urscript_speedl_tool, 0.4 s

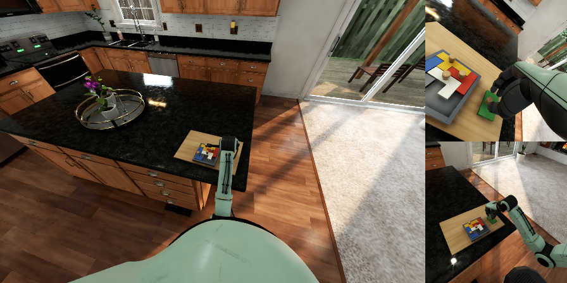R 93 705 542, 0 100 0, 32 0 95, 24, tips 19 35 148, 31 78 150, 8 78 150, -13 48 80. Base. Camera 779, 0 74 67, 100 0 0

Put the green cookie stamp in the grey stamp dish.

speedl(in_tool([0.001, 0.000, 0.056, 0.00, 0.00, 0.00]), a=5)
rq_move(221)
set_thumb([0.001, 0.012, -0.001])
set_index([0.000, -0.004, -0.001])
set_middle([0.000, -0.004, 0.000])
set_ring([0.000, -0.001, -0.004])
set_base([0.000, 0.000, 0.000])
